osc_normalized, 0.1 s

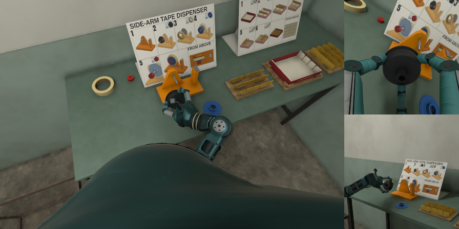R 472 -100 113, 88 16 -46, 17 -99 -2, 67, tips 0 -41 152, 36 21 152, -37 21 152. Base. Camera 94 -12 706, 47 -9 -88, -18 -98 0

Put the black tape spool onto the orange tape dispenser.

[0.003, -0.068, 0.002, 0.009, -0.054, -0.006, 0.29, 0.000, 0.000, 0.000, 0.000, 0.000, 0.000, 0.000, 0.000, 0.000, 0.000, 0.000, 0.000]
